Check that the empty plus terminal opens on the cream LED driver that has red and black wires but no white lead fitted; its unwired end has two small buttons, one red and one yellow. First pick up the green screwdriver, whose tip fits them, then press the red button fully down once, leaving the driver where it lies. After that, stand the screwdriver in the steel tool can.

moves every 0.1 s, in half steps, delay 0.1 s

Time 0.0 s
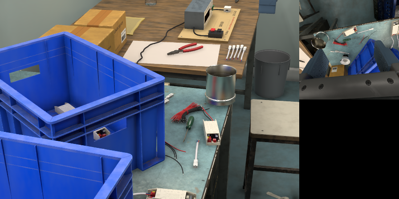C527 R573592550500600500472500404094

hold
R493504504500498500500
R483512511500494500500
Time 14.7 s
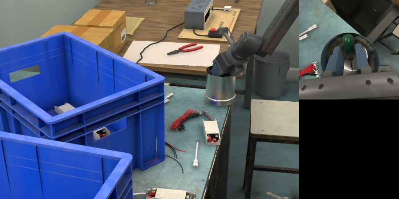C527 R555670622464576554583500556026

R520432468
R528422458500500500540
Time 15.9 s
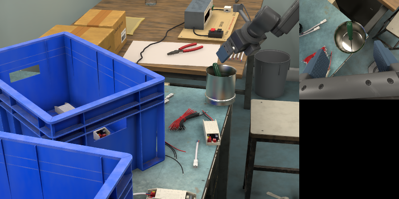C527 R563648610464576553583500556093

hold
hold
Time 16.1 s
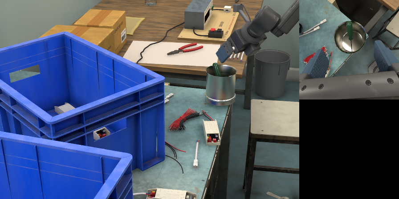C527 R563648610464576553583500556093

hold
hold
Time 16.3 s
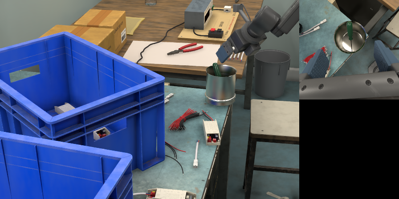C527 R563648610464576553583501556093

hold
hold
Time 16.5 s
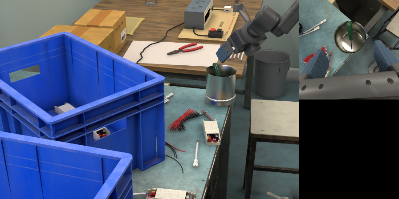C527 R563648610464576553583501556093

hold
hold
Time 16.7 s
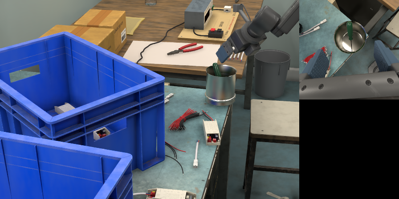C527 R563648610464576553583501556093

done
